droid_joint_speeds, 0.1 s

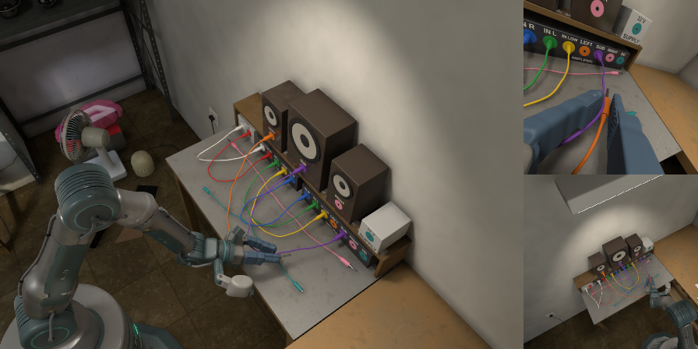R joints -11 28 134 28 -51 162, 630 23 72, 91 -20 -37, -15 -98 14, 12. Torso joints 23. Base. Camera 456 -517 1167, 16 60 -78, 95 -30 -3

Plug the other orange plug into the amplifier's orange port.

[0.01, -0.10, 0.00, 0.03, 0.09, -0.06, 1.00, 0.000, 0.000, 0.000, 0.00]
